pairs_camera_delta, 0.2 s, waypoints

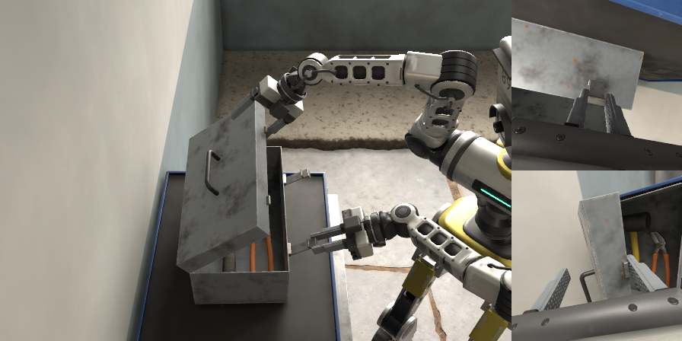R -10 -111 1318, -66 53 53, 75 45 49, 87. L 143 169 1290, -92 28 26, 2 72 -69, 26. Camera 1163, -1 -69 -72

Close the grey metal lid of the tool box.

R: position x=+20 y=+16 z=+19 rotation rx=+0.0 ry=+0.3 rz=-0.3 grip=-1 | L: position x=+2 y=+1 z=+2 rotation rx=+0.0 ry=+0.4 rz=-0.3 grip=-4
